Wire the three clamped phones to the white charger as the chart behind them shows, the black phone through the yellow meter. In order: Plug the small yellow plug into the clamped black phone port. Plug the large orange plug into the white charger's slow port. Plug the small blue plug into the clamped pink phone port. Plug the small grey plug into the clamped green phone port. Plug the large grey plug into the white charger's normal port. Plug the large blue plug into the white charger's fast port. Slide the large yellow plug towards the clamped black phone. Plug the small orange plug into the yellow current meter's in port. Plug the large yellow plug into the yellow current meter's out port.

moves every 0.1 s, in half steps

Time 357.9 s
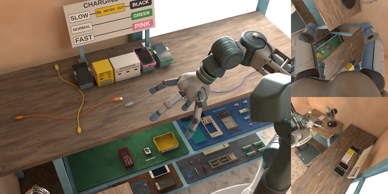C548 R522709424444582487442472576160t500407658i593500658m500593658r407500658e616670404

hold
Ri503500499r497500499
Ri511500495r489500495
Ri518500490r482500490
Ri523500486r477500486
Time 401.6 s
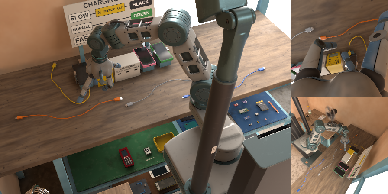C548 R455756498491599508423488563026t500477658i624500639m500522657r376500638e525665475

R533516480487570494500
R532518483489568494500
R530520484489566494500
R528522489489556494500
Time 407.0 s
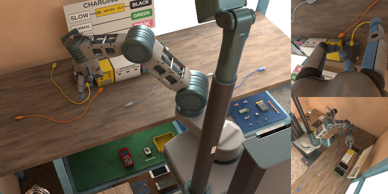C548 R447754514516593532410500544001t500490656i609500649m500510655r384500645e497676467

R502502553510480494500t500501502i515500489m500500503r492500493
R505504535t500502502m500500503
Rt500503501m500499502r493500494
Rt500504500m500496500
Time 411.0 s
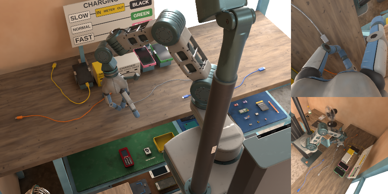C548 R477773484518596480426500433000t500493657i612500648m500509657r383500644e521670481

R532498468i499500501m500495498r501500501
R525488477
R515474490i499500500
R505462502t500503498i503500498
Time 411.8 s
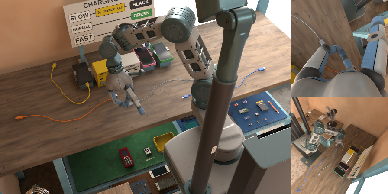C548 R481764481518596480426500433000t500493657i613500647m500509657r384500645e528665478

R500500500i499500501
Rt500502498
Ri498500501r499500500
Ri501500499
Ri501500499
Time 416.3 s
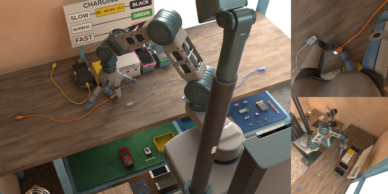C548 R465778505500600500439500579018t500482658i624500638m500519657r376500638e517669481

Rt500505500m500495500
Rt500505500m500495500
Rt500502499m500498499
Ri499500501m500497498r502500502
Ri498500502r503500502
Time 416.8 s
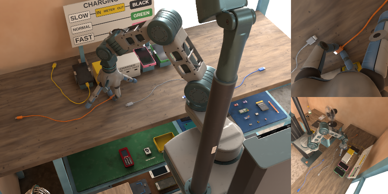C548 R465778505500600500439500579012t500485658i623500639m500516658r377500639e518669481

Ri497500503r503500503
Rr503500502
Rr504500503
hold
R500500500t500502499i499500501r503500503
R500484500t500503499i498500501m500496498r503500503
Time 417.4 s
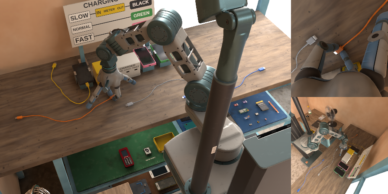C548 R465778505500600500439500579012t500485658i620500642m500516657r382500644e518669481

R494464502503496497500i498500502m500495498r504500503
R475444503511484489500i497500502r501500501
R457434504519472482500i495500504
R443434508523464478500i496500503r501500501
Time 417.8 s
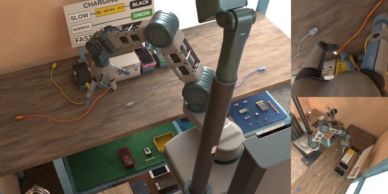C548 R460766506508599509429499570012t500485658i616500645m500516657r384500645e515668477

R439438515525460477500t500503498i495500503r500500499
R441444524526458479500
R445452530527458481500
R463468543524466484500i499500501r504500503
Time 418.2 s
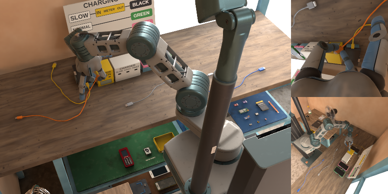C548 R448755512515595529412500547011t500485657i612500647m500516657r385500645e500674468

R485486553519474488500r503500502
R502502553512486493500
R510510541r502500501
R506508521
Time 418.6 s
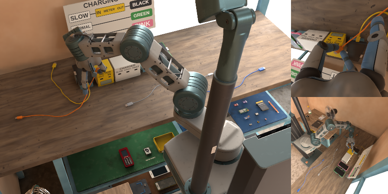C548 R448755522516592536408501539011t500485657i612500648m500516657r388500647e495677468

hold
R501500502
hold
hold
R502502499501500502500
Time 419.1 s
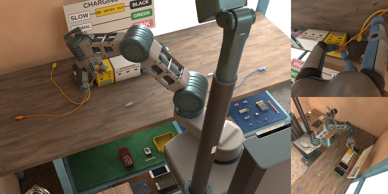C548 R448756522516592537408500539011t500485657i612500648m500516657r389500648e495677469

R502504499
R503504501
R500506500
R500508500500498500500t500502500i501500499r499500500
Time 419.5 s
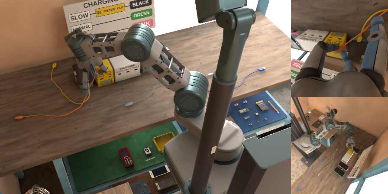C548 R449757522515592537408500539011t500485657i612500648m500516657r389500648e496677469

R500508500
R500506500
R499506498t500503498
R499508498
R500510500
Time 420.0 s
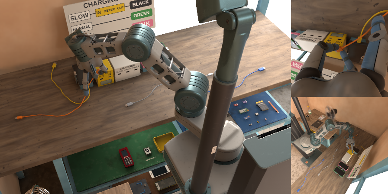C548 R449758522515592537408499539011t500485657i613500647m500515657r388500647e496677469

R499510498
hold
hold
R500506500
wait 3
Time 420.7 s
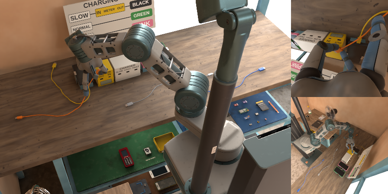C548 R449758522515592537408499538012t500485657i613500647m500516657r388500647e496677469

R500508500
hold
hold
hold
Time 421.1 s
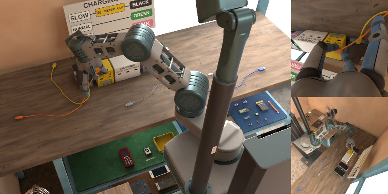C548 R449759522515592537408499538012t500485657i613500647m500516657r388500647e496677469

R497494486498492501500t500504499m500495498
R495486470498482501500i499500501m500494498r501500501
R500486457497468499500i498500502r502500501
R513494456497456499500t500504498i497500502
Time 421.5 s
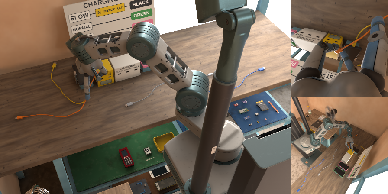C548 R448757516509592538403500522012t500485658i612500648m500516658r389500648e500673467

R541502477497452499500
R569508501498452501500r501500501
R583512514496456501500
R585514518496456500500
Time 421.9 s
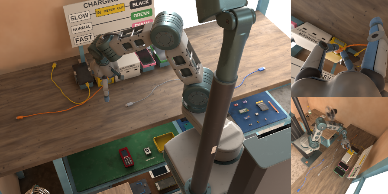C548 R461759516496592538401500489012t500485657i609500649m500516658r390500649e519664469

R584514521496458500500
R579516520497460499500
R561528523497468499500
R535542523497478499500
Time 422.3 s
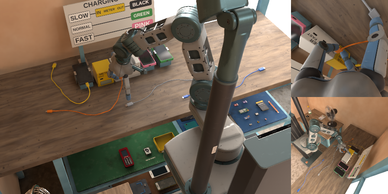C548 R475764520487593535407500463012t500485657i609500649m500516658r390500649e535660473

R511542523
R499530520
hold
R499504503
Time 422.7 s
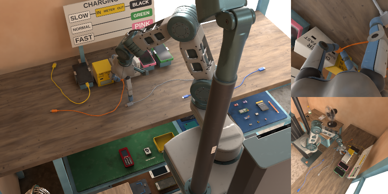C548 R476769523486593534408501461012t500485657i609500649m500516658r390500649e533662477

hold
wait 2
R501496504499498503500
R503494507500496504500
R501496508
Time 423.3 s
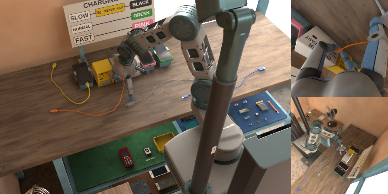C548 R476768524484593533408499460012t500485657i609500649m500516658r390500649e535662477

R498500505
R497502503
R499502503
R499502503
